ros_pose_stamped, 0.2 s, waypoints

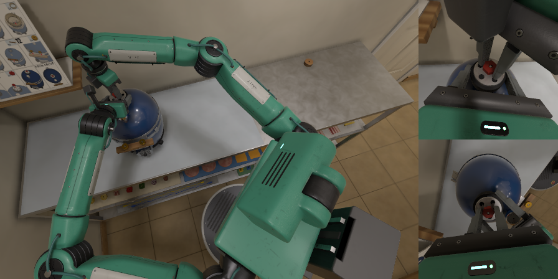R 721 -60 350, 0 0 -100, -100 7 0, 27. L 720 -57 319, 52 -69 -51, -80 -59 -1, 73. Base. Camera 173 135 940, 23 -34 -91, -84 -54 -1
right_pose: {position: {x: 0.7215, y: -0.0597, z: 0.3503}, orientation: {x: 0.683, y: -0.731, z: 0.001, w: 0.001}}
right_gripper: {position: 0.0267}
left_pose: {position: {x: 0.7202, y: -0.0573, z: 0.3194}, orientation: {x: 0.774, y: -0.394, z: 0.445, w: 0.219}}
left_gripper: {position: 0.0725}
base: {forward: 0.0000, left: 0.0000, turn_left: 0.000}

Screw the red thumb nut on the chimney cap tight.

right_pose: {position: {x: 0.7217, y: -0.0599, z: 0.3512}, orientation: {x: 0.489, y: -0.872, z: 0.002, w: -0.002}}
right_gripper: {position: 0.0006}
left_pose: {position: {x: 0.7198, y: -0.0570, z: 0.3195}, orientation: {x: 0.776, y: -0.390, z: 0.445, w: 0.217}}
left_gripper: {position: 0.0626}
